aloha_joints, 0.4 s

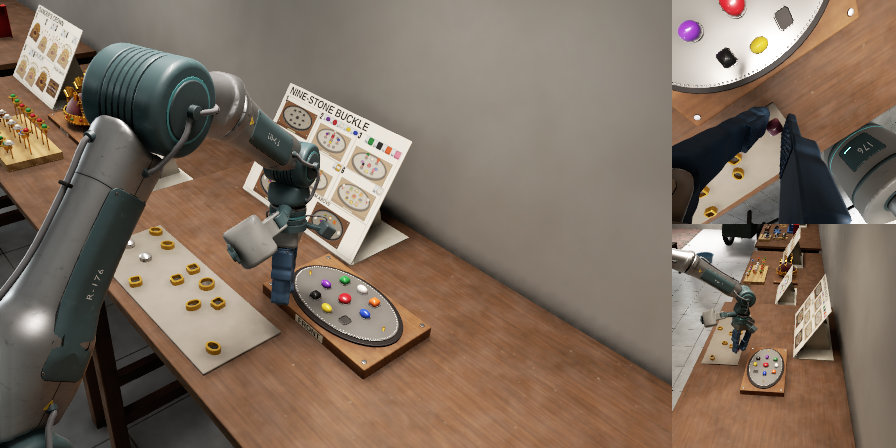R joints -10 37 92 -4 64 -107, 568 74 94, -21 -10 -97, -85 -47 23, 20. Torso joints 158. Base. Camera -77 -452 785, 71 46 -54, 58 -81 7
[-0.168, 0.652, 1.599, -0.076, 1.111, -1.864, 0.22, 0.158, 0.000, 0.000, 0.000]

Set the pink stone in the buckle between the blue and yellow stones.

[-0.032, 0.773, 1.401, -0.123, 1.169, -2.025, 0.14, 0.158, 0.000, 0.000, 0.000]
